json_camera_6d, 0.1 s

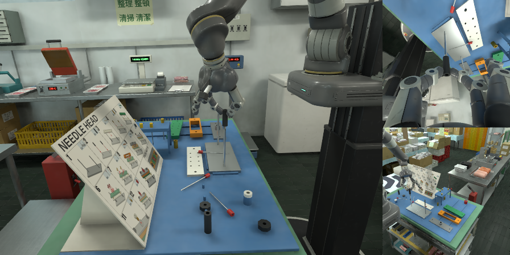R 108 -56 780, 25 67 70, -82 -23 52, 12, tips 0 -18 175, 30 98 175, 0 17 178, -30 95 177. Base. Camera 458, -3 -94 -35
{"arm": {"position": [0.108, -0.056, 0.780], "rotation": [-0.507, 0.707, -0.493, -0.825, -0.231, 0.517], "gripper": 0.012, "thumb": [0.000, -0.018, 0.175], "index": [0.030, 0.098, 0.175], "middle": [0.000, 0.017, 0.178], "ring": [-0.030, 0.095, 0.177]}, "base": [0.000, 0.000, 0.000]}

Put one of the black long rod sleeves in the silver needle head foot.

{"arm": {"position": [0.109, -0.037, 0.787], "rotation": [-0.507, 0.708, -0.492, -0.824, -0.230, 0.517], "gripper": 0.000, "thumb": [0.000, -0.009, 0.172], "index": [0.030, 0.097, 0.176], "middle": [0.000, 0.003, 0.173], "ring": [-0.030, 0.095, 0.177]}, "base": [0.000, 0.000, 0.000]}
